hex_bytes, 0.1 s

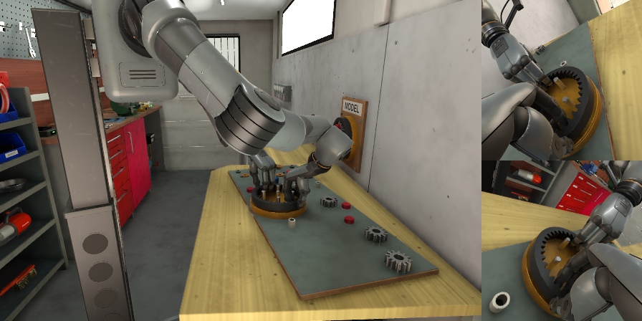R 160 373 781, -1 100 0, -64 0 77, 13, tips 17 33 123, 25 63 124, 6 62 124, -13 42 57. L 63 373 898, 0 100 0, -64 0 77, 12, tips 16 -33 123, 25 -62 124, 6 -61 125, -14 -43 57. Base. Camera 1278, 0 29 96, 100 2 0

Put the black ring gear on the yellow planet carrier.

800800817800800800FFF8008008008008008008008008008008008007FC7FD818800800800FFA800800800800800800800800800800800800800800800
